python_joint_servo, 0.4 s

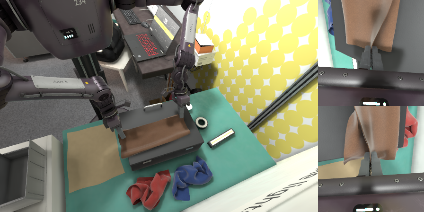R joints 90 10 -128 109 -51 -43 103, 430 -15 157, 52 7 -85, 85 -18 50, 2. L joints 83 71 -120 110 -25 -21 13, 488 292 161, 48 -14 -87, -85 18 -50, 2. Torso joints 872. Base. Camera 764 -74 848, -46 35 -82, 55 83 6
right.servo_j([1.569, 0.170, -2.236, 1.896, -0.896, -0.754, 1.806])
right.gripper.move(0.002)
left.servo_j([1.440, 1.245, -2.087, 1.916, -0.439, -0.371, 0.224])
left.gripper.move(0.002)
torso.move(0.872)
base.move(0.000, 0.000, 0.000)

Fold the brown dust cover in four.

right.servo_j([1.662, 0.234, -2.175, 1.910, -0.919, -0.561, 1.773])
right.gripper.move(0.001)
left.servo_j([1.551, 1.168, -1.998, 1.855, -0.728, -0.268, 0.362])
left.gripper.move(0.000)
